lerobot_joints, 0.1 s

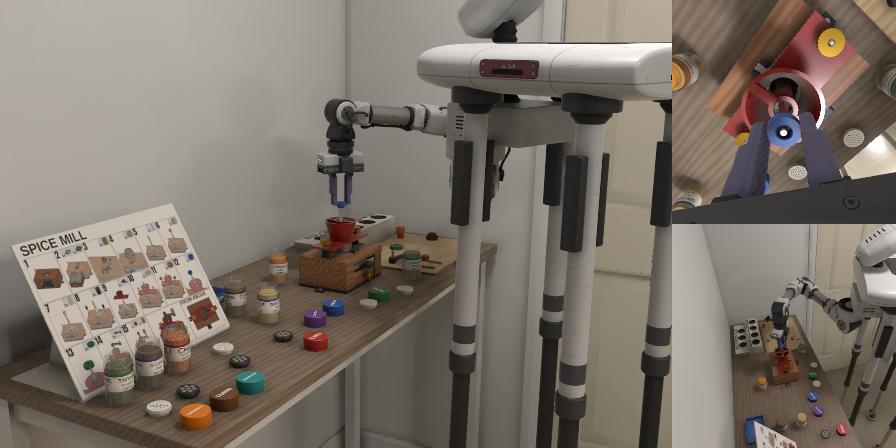R joints 48 101 -74 126 -71 96 -82, 588 110 215, 0 0 -100, -29 -96 0, 26. Torso joints 689. Base. Camera -942 1361 620, 76 -61 -23, -63 -78 0
{"j1.pos": 47.9, "j2.pos": 101.4, "j3.pos": -73.7, "j4.pos": 126.5, "j5.pos": -71.1, "j6.pos": 96.0, "j7.pos": -82.0, "grip.pos": 24, "t1.pos": 688.7, "forward.pos": 0.0, "left.pos": 0.0, "turn_left.pos": 0.0}

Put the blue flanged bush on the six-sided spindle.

{"j1.pos": 48.0, "j2.pos": 101.1, "j3.pos": -74.2, "j4.pos": 126.8, "j5.pos": -71.6, "j6.pos": 95.6, "j7.pos": -81.9, "grip.pos": 1, "t1.pos": 688.7, "forward.pos": 0.0, "left.pos": 0.0, "turn_left.pos": 0.0}
